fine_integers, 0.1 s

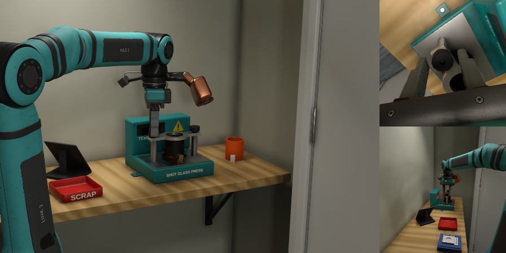R 517 -69 135, 0 1 -100, 90 44 0, 43. Camera -1045 -707 573, 92 31 -25, 33 -94 2
51664,-6880,13519,-16546,-26691,-101,4257

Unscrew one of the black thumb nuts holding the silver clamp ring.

51620,-6872,13059,-16840,-26513,-116,4257
